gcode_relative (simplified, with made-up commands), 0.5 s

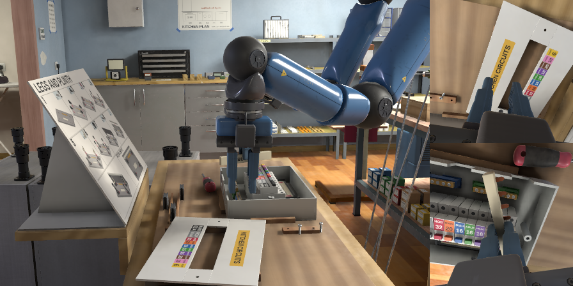R 508 44 120, -2 1 -100, 37 -93 -2, 10. L 562 472 163, 3 2 -100, 100 -1 3, 25. Base. Camera 645 1301 414, -4 -98 -20, -100 5 -1

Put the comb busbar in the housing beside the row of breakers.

T1 G91 G1 X-61.0 Y28.8 Z6.9 A-2.0 B-5.7 C42.1 S0.0
